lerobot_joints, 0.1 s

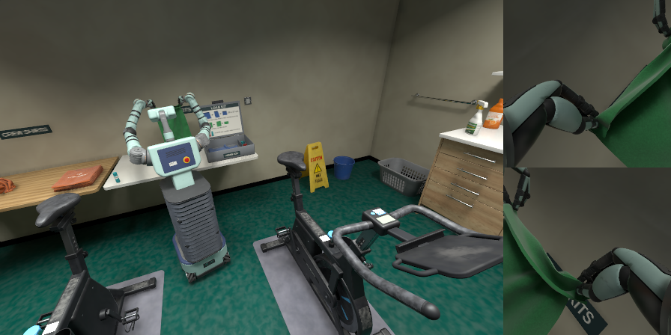R joints 92 49 -2 85 74 -97 41, 658 -254 502, 66 16 -73, 71 17 68, 0, tips 11 33 104, 18 45 105, 3 45 107. L joints 116 30 -35 51 79 -60 26, 715 -29 502, 55 -41 -73, -59 43 -68, 0, tips 11 -31 105, 19 -42 105, 2 -42 106. Torso joints 163. Base. Camera -1475 214 822, 78 -43 -46, -52 -85 -8
{"right_j1.pos": 92.2, "right_j2.pos": 49.3, "right_j3.pos": -1.7, "right_j4.pos": 85.5, "right_j5.pos": 73.6, "right_j6.pos": -96.6, "right_j7.pos": 41.5, "right_grip.pos": 0, "right_thumb_x.pos": 11.4, "right_thumb_y.pos": 32.8, "right_thumb_z.pos": 104.3, "right_index_x.pos": 18.1, "right_index_y.pos": 45.1, "right_index_z.pos": 105.4, "right_middle_x.pos": 2.6, "right_middle_y.pos": 44.6, "right_middle_z.pos": 107.4, "left_j1.pos": 116.2, "left_j2.pos": 30.0, "left_j3.pos": -35.4, "left_j4.pos": 50.9, "left_j5.pos": 79.1, "left_j6.pos": -59.9, "left_j7.pos": 26.1, "left_grip.pos": 0, "left_thumb_x.pos": 11.0, "left_thumb_y.pos": -31.5, "left_thumb_z.pos": 104.9, "left_index_x.pos": 18.6, "left_index_y.pos": -41.6, "left_index_z.pos": 105.4, "left_middle_x.pos": 1.7, "left_middle_y.pos": -42.3, "left_middle_z.pos": 105.9, "t1.pos": 162.6, "forward.pos": 0.0, "left.pos": 0.0, "turn_left.pos": 0.0}

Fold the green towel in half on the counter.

{"right_j1.pos": 92.2, "right_j2.pos": 49.3, "right_j3.pos": -1.7, "right_j4.pos": 85.5, "right_j5.pos": 73.6, "right_j6.pos": -96.6, "right_j7.pos": 41.4, "right_grip.pos": 0, "right_thumb_x.pos": 17.5, "right_thumb_y.pos": 66.4, "right_thumb_z.pos": 85.1, "right_index_x.pos": 15.7, "right_index_y.pos": 24.2, "right_index_z.pos": 94.1, "right_middle_x.pos": 4.5, "right_middle_y.pos": 28.1, "right_middle_z.pos": 97.8, "left_j1.pos": 116.2, "left_j2.pos": 30.0, "left_j3.pos": -35.4, "left_j4.pos": 50.9, "left_j5.pos": 79.2, "left_j6.pos": -59.9, "left_j7.pos": 26.0, "left_grip.pos": 0, "left_thumb_x.pos": 17.8, "left_thumb_y.pos": -67.5, "left_thumb_z.pos": 84.6, "left_index_x.pos": 14.7, "left_index_y.pos": -18.1, "left_index_z.pos": 92.2, "left_middle_x.pos": 4.3, "left_middle_y.pos": -29.9, "left_middle_z.pos": 97.6, "t1.pos": 162.6, "forward.pos": 0.0, "left.pos": -0.1, "turn_left.pos": 0.0}
